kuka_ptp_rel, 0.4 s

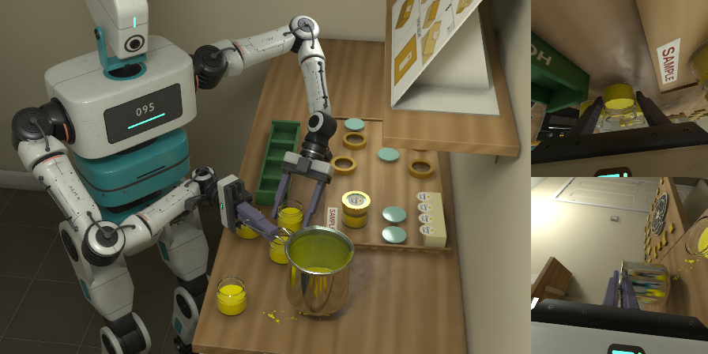R joints 58 0 -94 101 -36 -100 -2, 527 82 186, 100 3 6, 6 2 -100, 6. L joints 56 92 -83 121 120 -35 -63, 377 259 27, 30 -64 -71, 91 42 0, 78. Torso joints 371. Base. Camera 1497 -656 1290, -63 47 -61, 61 80 -1

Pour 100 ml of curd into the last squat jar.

R: GRIP(0.0)
